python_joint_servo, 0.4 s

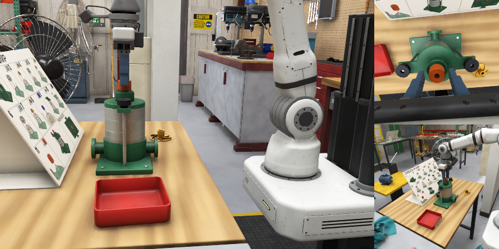R joints -1 7 100 0 72 1, 533 7 209, 0 -1 -100, 0 -100 1, 46. Torso joints 370. Camera 516 869 319, -16 -96 -25, -99 15 3
arm.servo_j([-0.018, 0.116, 1.752, -0.007, 1.255, 0.019])
arm.gripper.move(0.046)
torso.move(0.370)

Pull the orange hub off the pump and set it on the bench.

arm.servo_j([-0.019, 0.120, 1.772, -0.007, 1.230, 0.020])
